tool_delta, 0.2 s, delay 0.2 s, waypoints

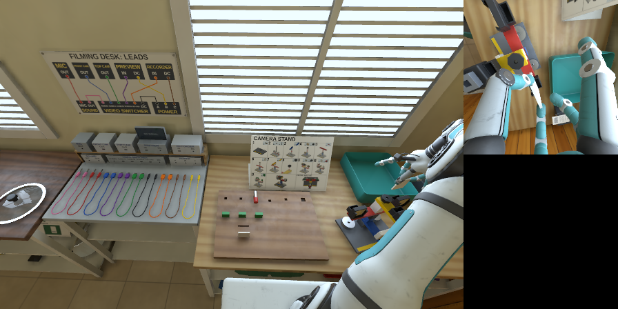R 668 630 491, -3 99 12, 87 -3 49, 44, tips 0 -31 146, 92 -30 145, 14 20 143, -19 28 147, -96 -31 143. Base. Camera 1720, 0 71 70, 100 0 0

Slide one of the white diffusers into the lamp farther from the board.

R453539521500500496485t500509496i500500500m500500500r505487495l496499497 B500500500
